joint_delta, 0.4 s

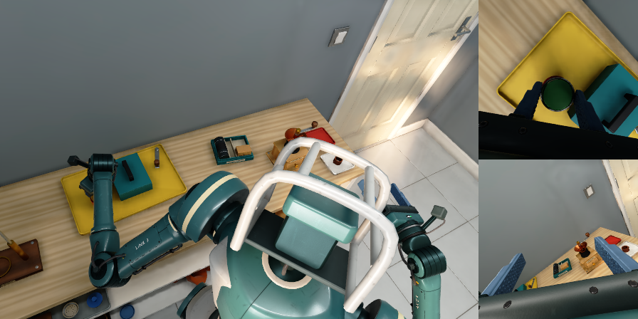R joints 33 31 -17 142 -121 59 31, 399 -46 437, 55 84 -7, 77 -53 -36, 110. L joints -54 15 80 111 -139 87 46, -48 654 109, -9 36 -93, 98 22 0, 51. Torso joints 452. Base. Camera -256 -33 1129, 51 34 -79, 67 -73 12

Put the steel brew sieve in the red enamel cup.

L512490475482480471497491
